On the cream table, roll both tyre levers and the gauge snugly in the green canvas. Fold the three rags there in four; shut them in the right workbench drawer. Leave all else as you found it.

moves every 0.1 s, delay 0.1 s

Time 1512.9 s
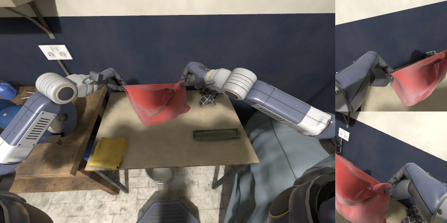C550 R514590364459584535479454586000t515537625i520551626m505551626r488547622l472549609e609576288 L453593361547584528499532405000t508457624i518450625m504447627r487453621l472451609e382596269 E497550

R503502497492514500500 L504494497505494504500
R503502497493513501500 L504494496504495504500
R502501497496508500500 L503496497503497503500
R501500498498503500500
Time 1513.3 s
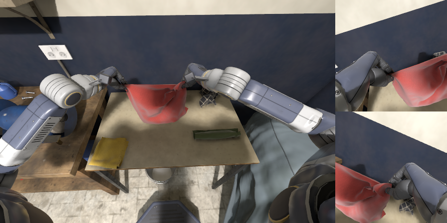C550 R515591363465587534495462592000t515537625i520551626m505551626r488547622l472549609e605576293 L454591361540584536504538407000t508457624i518450625m504447626r487453621l472451609e383596271 E497550

hold
hold
hold
hold
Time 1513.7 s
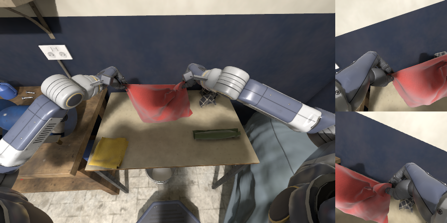C550 R515591363465587533496463593000t515537625i520551626m505551626r488547622l472549609e605576293 L454591361540584536504538408000t508457624i518450625m504447626r487453621l472451609e383596271 E497550

hold
hold
hold
hold
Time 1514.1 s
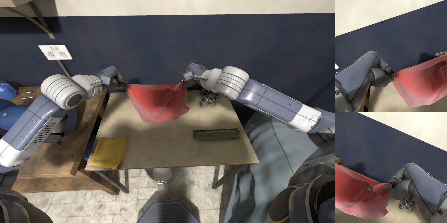C550 R515591363465587533496463593000t515537625i520551626m505551626r488547622l472549609e605576293 L454591361540584536504538408000t508457624i518450625m504447626r487453621l472451609e383596271 E497550

hold
hold
hold
hold
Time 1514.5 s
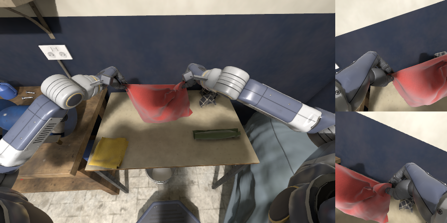C550 R515591363465587533496463593000t515537625i520551626m505551626r488547622l472549609e605576293 L454591361540584536504538408000t508457624i518450625m504447626r487453621l472451609e383596271 E497550

hold
hold
hold
hold
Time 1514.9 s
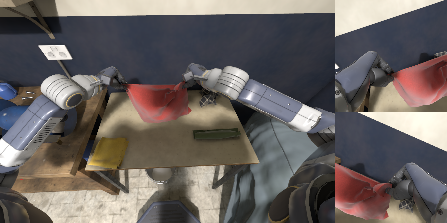C550 R515591363465587533496463593000t515537625i520551626m505551626r488547622l472549609e605576293 L454591361540584536504538408000t508457624i518450625m504447626r487453621l472451609e383596271 E497550

hold
hold
hold
hold
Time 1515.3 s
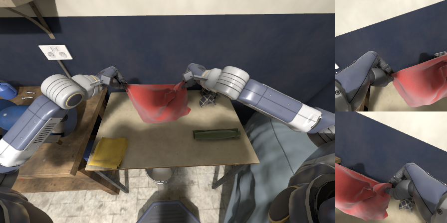C550 R515591363465587533496463593000t515537625i520551626m505551626r488547622l472549609e605576293 L454591361540584536504538408000t508457624i518450625m504447626r487453621l472451609e383596271 E497550

hold
hold
hold
R502507499499500503500 L503495498500499501500
R504516498498501507500e504517489 L506492497e499490509
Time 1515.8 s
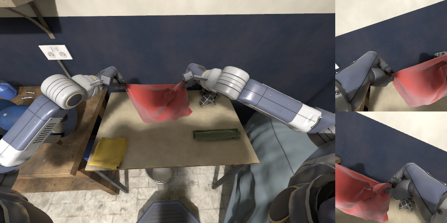C550 R515591363464587533496463593000t515537625i520551626m505551626r488547622l472549609e606578292 L455591361540584536504538407000t508457624i518450625m504447626r487453621l472451609e383595272 E497550

R505519498497501508500 L508491497500499502500
R503518497497501508500 L508492497500499503500
R501518497497501508500 L508491498500499503500
R499517497497501508500 L508492498500499502500
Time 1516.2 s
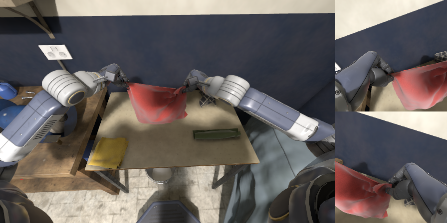C550 R516600363453583530502468595000t515537625i520551626m505551626r488547622l472549609e607587286 L458587360536586537504538408000t508457623i518450625m504447626r487453621l472451609e383590277 E497550

R499516498497501508500 L507492497500499502500
R498516497497501508500 L507491497500499502500
R497516497497501508500e498517490 L507491497500499503500
R496515497497501508500e497515491 L508492498500499503500
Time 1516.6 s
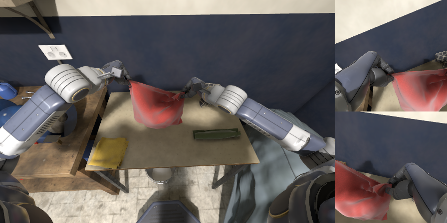C550 R515606362445579527507472596000t515537625i520551626m505551626r488547622l472549609e606595281 L461584359533587537505538408000t508457623i518450625m504447626r487453621l472451609e384586282 E497550

R496515497497501508500 L508492498500499502500
R496515496497501508500 L507492497499499502500
R495514497497501508500 L507492497499499502500
R494513497497501508500 L508491498500499502500
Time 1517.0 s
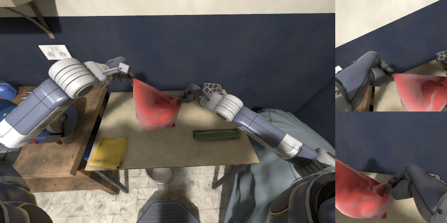C550 R512614361434571524512478597000t515537625i520551626m505551626r488547622l472549609e603603277 L464581359529588537505537407000t508457623i518450625m504447626r487453621l472451609e386582287 E497550

R492513496497501508500 L507491498500499503500
R491512497497501508500 L507492497500499503500
R491511497497501508500 L508492497500499502500
R490510496497501508500 L507491497500499502500
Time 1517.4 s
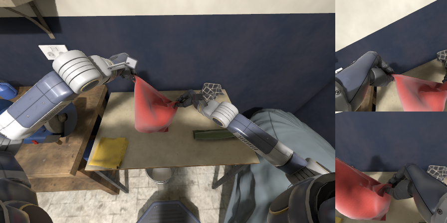C550 R508618360427565522515483597000t515537625i520551626m505551626r488547622l472549609e599610273 L467578358525589537505537407000t508457623i518451625m504447626r487453621l472451609e389577291 E497550

R489509496497501508500 L507491497500499503500
R488509496497501508500 L507491497500499503500
R487508496497501508500e490511497 L508492498500499502500e506486509
R487507497497501508500 L508492498500499502500
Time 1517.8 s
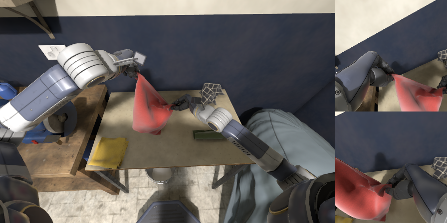C550 R503622359420556521518490598000t515537625i520551626m505551626r488547622l472549609e595616270 L470574358521590538505537407000t508457623i518451625m504447626r487453621l472451609e392572296 E497550

R486505497497501508500 L507491497500499502500
R485504496497501508500 L507491497500499502500
R485503496497501508500 L507491497500499503500
R486503496497501507500 L507492497500499503500
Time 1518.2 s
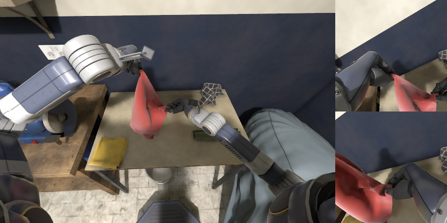C550 R496624358413545519521498598000t515537625i520551626m505551626r488547622l472549609e589621268 L474570357517591538505537407000t508457623i518451625m504447626r487453621l472451609e395566299 E497550

R491502497498501504500 L504495498
R497500498500500502500 L501497499
R500500499 L500498499
hold
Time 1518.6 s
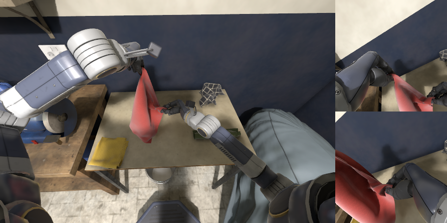C550 R493624357411542519521500598000t515537625i520551626m505551626r488547622l472549609e586623268 L475569357516591538505537407000t508457623i518451625m504447626r487453621l472451609e397565301 E497550

hold
hold
Rt503524490i499486494m500493496
R501500499t502512495i500497499m499503499r499509501l498507501
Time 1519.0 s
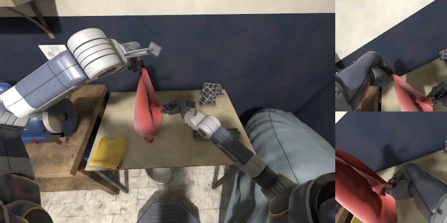C550 R493624358411542519521500598000t515537625i520551626m505551626r488547622l472549609e586623268 L475569357516591538505538407000t508457623i518451625m504447626r487453621l472451609e397565301 E497550

R502499499t501491499i501516501m499515500r499522501l498521502
Rt501478500i501527500m500526500r499530500l500529500
R501499499t500474500i500527498m500523499r501523499l501522499
R502500499t500483500i500516498m500515499r501512499
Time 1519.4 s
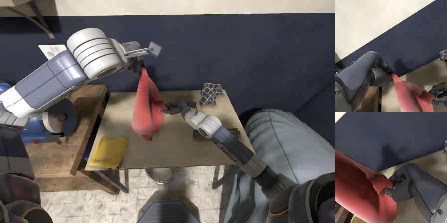C550 R494624358411542519521500598039t515520625i521574626m504574626r487575622l471576610e587623267 L475569357516591538505538407000t508457623i518451625m504447626r487453621l472451609e397565301 E497550

R509502498i500505499r501505499l502506499
R515504496t500499500
R518504496
R518505497
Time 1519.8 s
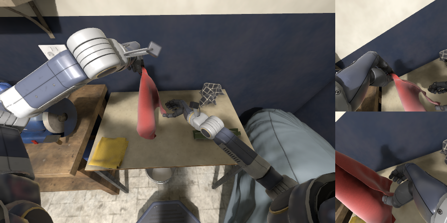C550 R499626357411542519521500598050t515514624i521579625m504579625r488580622l473581609e591621264 L475569357516591538505537407000t508457623i518451625m504447626r487453621l472451609e397565301 E497550

R517505497e517487496
R517505497e518485497
R517505496
R518505496
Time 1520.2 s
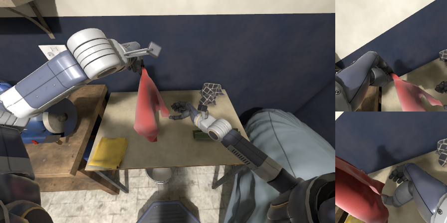C550 R507629356411542519521500598050t515514624i521579625m504580625r488580622l473582609e599615262 L475569357516591538505537407000t508457623i518451625m504447626r487453621l472451609e397565301 E497550

R518505496
R516505497
R509503498
R503500499
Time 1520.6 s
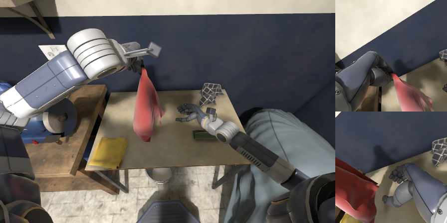C550 R513631355411542519521500598050t515514624i521579625m504580625r488580622l473582609e604610260 L475569357516591538505537407000t508457623i518451625m504447626r487453621l472451609e396565301 E497550

hold
hold
hold
hold
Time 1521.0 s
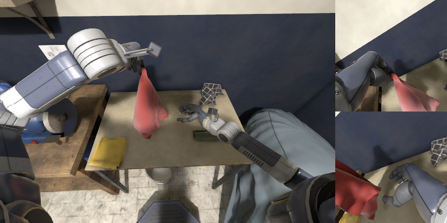C550 R513631355411542519521500598050t515514624i521579625m504580625r488580622l473582609e605609260 L475569357516591538505537407000t508457623i518451625m504447626r487453621l472451609e397565301 E497550

hold
hold
hold
R499500499
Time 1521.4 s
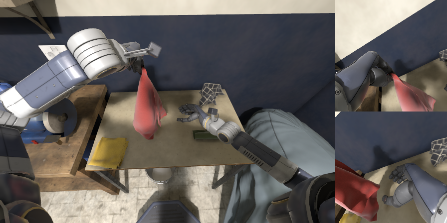C550 R513631355411542519521500598050t515514624i521579625m504580625r488580622l473582609e605609260 L475569357516591538505537407000t508457623i518451625m504447626r487453621l472451609e396565301 E497550

R498500499
R499499499
hold
hold
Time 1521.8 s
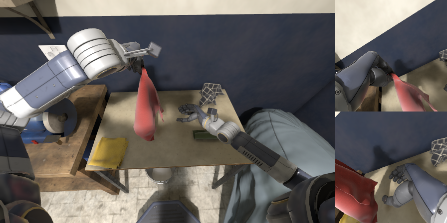C550 R513631355411542519521500598050t515514624i521579625m504580625r488580622l473582609e604610260 L475569357516591538505537407000t508457623i518451625m504447626r487453621l472451609e396565301 E497550

hold
hold
hold
hold
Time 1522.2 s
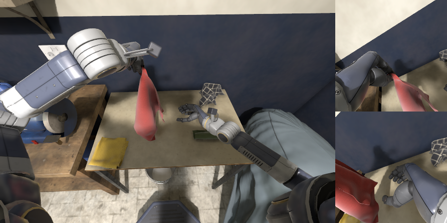C550 R513631355411542519521500598050t515514624i521579625m504580625r488580622l473582609e604610260 L475569357516591538505537407000t508457623i518451625m504447626r487453621l472451609e396565301 E497550

hold
hold
hold
hold
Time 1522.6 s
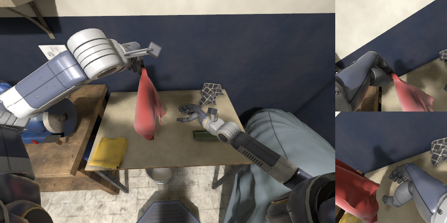C550 R513631355411542519521500598050t515514624i521579625m504580625r488580622l473582609e604610260 L475569357516591538505537407000t508457623i518451625m504447626r487453621l472451609e396565301 E497550

hold
hold
hold
hold
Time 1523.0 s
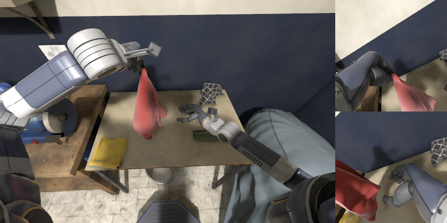C550 R513631355411542519521500598050t515514624i521579625m504580625r488580622l473582609e604610260 L475569357516591538505537407000t508457623i518451625m504447626r487453621l472451609e396565301 E497550

hold
hold
hold
hold
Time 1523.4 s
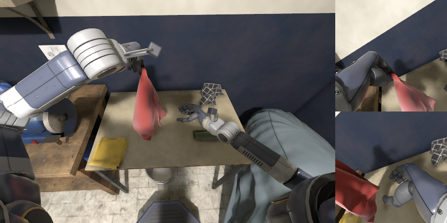C550 R513631355411542519521500598050t515514624i521579625m504580625r488580622l473582609e604610260 L475569357516591538505537407000t508457623i518451625m504447626r487453621l472451609e396565301 E497550

hold
hold
hold
hold
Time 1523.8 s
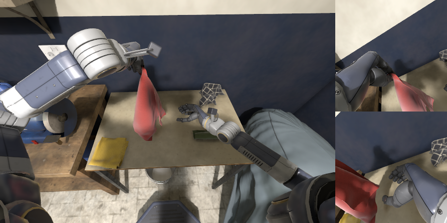C550 R513631355411542519521500598050t515514624i521579625m504580625r488580622l473582609e604610260 L475569357516591538505537407000t508457623i518451625m504447626r487453621l472451609e396565301 E497550

hold
hold
hold
hold
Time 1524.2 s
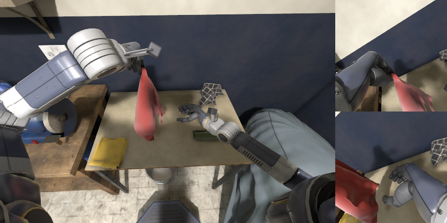C550 R513631355411542519521500598050t515514624i521579625m504580625r488580622l473582609e604610260 L475569357516591538505537407000t508457623i518451625m504447626r487453621l472451609e396565301 E497550

hold
hold
hold
hold
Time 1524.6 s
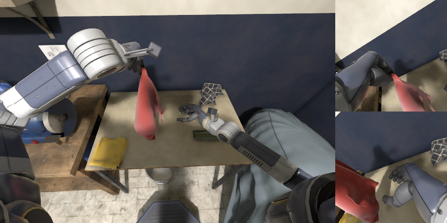C550 R513631355411542519521500598050t515514624i521579625m504580625r488580622l473582609e604610260 L475569357516591538505537407000t508457623i518451625m504447626r487453621l472451609e396565301 E497550

hold
hold
hold
hold
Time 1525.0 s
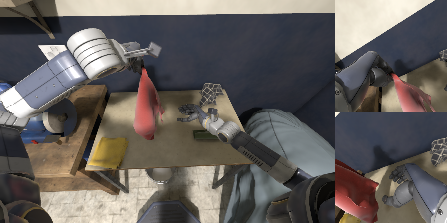C550 R513631355411542519521500598050t515514624i521579625m504580625r488580622l473582609e604610260 L475569357516591538505537407000t508457623i518451625m504447626r487453621l472451609e396565301 E497550

hold
hold
hold
hold
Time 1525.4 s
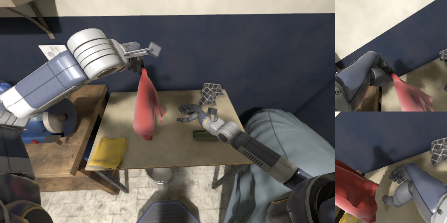C550 R513631355411542519521500598050t515514624i521579625m504580625r488580622l473582609e604610260 L475569357516591538505537407000t508457623i518451625m504447626r487453621l472451609e396565301 E497550

hold
hold
hold
hold
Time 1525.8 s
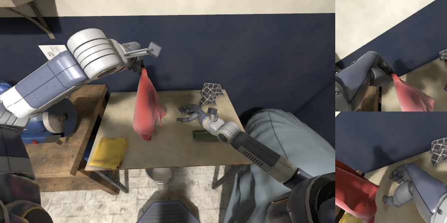C550 R513631355411542519521500598050t515514624i521579625m504580625r488580622l473582609e604610260 L475569357516591538505537407000t508457623i518451625m504447626r487453621l472451609e396565301 E497550

hold
hold
hold
hold
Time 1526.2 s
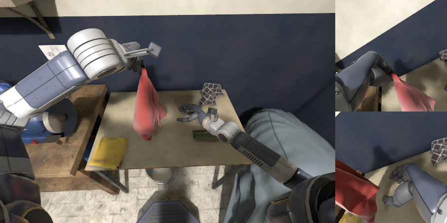C550 R513631355411542519521500598050t515514624i521579625m504580625r488580622l473582609e604610260 L475569357516591538505537407000t508457623i518451625m504447626r487453621l472451609e396565301 E497550

hold
hold
hold
hold
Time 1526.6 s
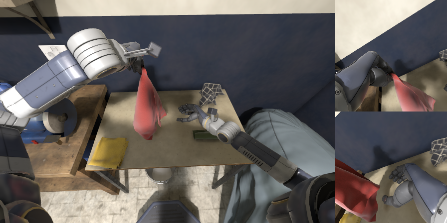C550 R513631355411542519521500598050t515514624i521579625m504580625r488580622l473582609e604610260 L475569357516591538505537407000t508457623i518451625m504447626r487453621l472451609e396565301 E497550

hold
hold
hold
hold
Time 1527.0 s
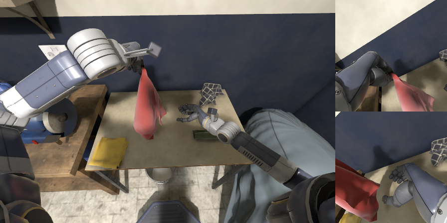C550 R513631355411542519521500598050t515514624i521579625m504580625r488580622l473582609e604610260 L475569357516591538505537407000t508457623i518451625m504447626r487453621l472451609e396565301 E497550

hold
hold
hold
hold
